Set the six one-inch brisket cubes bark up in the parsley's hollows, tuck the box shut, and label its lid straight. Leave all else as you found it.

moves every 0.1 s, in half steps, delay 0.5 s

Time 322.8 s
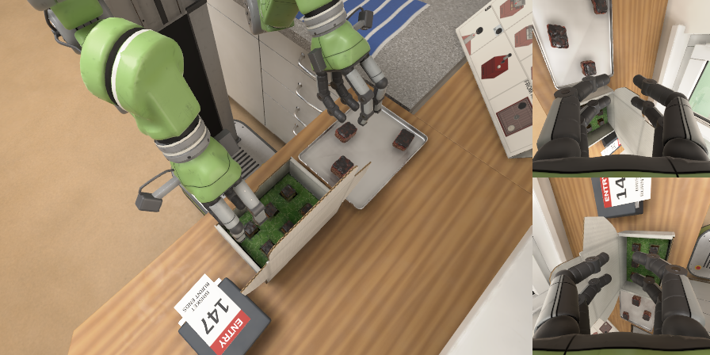C565 R483610283529590467439544566032t518476646i518524647m482524647r482476647e431605350 L535609331541579454553438442032t518524647i518476646m482476647r482524647e496617410

B479471499
B471461499
B466454499
B463451499
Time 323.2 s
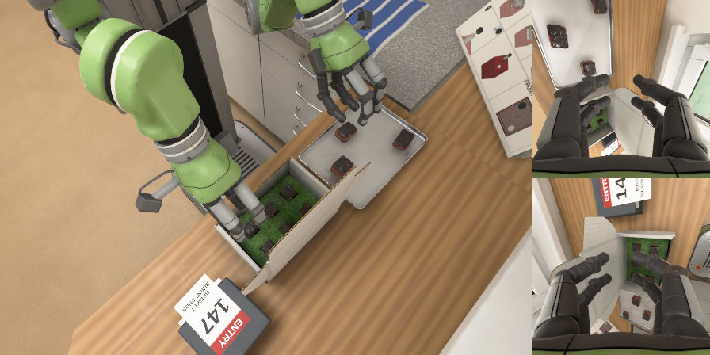C565 R483610283530590468439544566032t518476646i518524647m482524647r482476647e431605350 L535610331542579454553438442032t518524647i518476646m482476647r482524647e496617410

L498500501500498500500 B463451499
L508502501 B465454499
B470460499
B478470499
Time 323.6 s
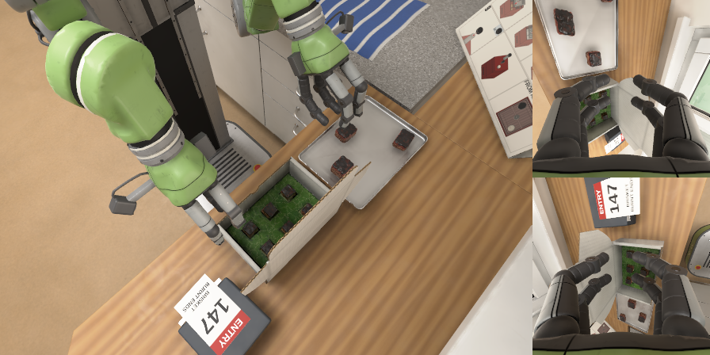C565 R472610282529590467439544566032t518476646i518524647m482524647r482476647e417605348 L523610330541579454553438442032t518524647i518476646m482476647r482524647e483617408

B486481499
hold
hold
hold
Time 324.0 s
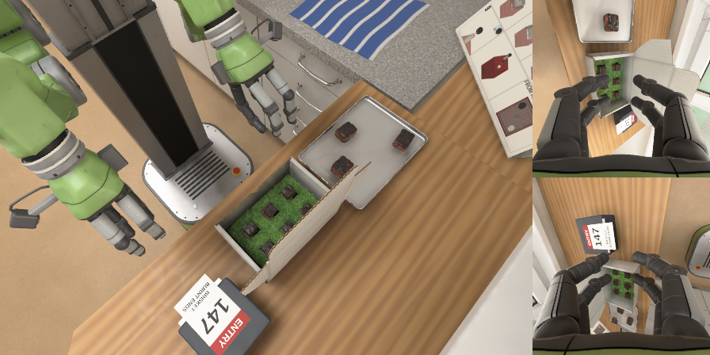C565 R444610279530590468439544566032t518476646i518524647m482524647r482476647e392605346 L495609326542579455553438442032t518524647i518476646m482476647r482524647e458617405

hold
hold
hold
hold
